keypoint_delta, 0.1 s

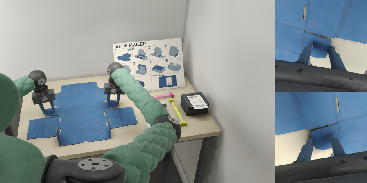R -120 1004 1261, -10 99 -3, -97 -10 -22, 42. L -460 1004 1184, 10 99 2, -97 11 -22, 41. Base. Camera 1880, 1 59 81, 100 -2 0

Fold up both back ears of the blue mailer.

R496475497477501497487493499 L503475499522501506512493502 B500500500
